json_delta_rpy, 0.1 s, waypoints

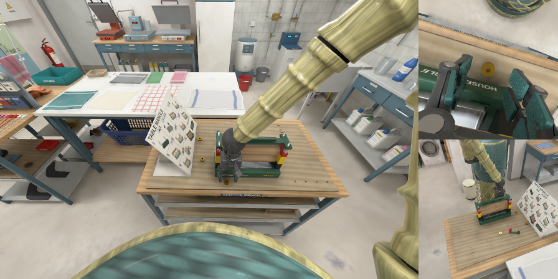R 501 -6 88, 0 0 -100, -16 99 0, 56. Base. Camera 130 14 686, 69 12 -71, 18 -98 0

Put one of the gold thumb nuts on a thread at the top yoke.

{"arm": {"position": {"x": -0.8, "y": -0.4, "z": -1.3}, "rotation": {"roll": 0.0, "pitch": 0.0, "yaw": 1.5}, "grip": 0.43}}
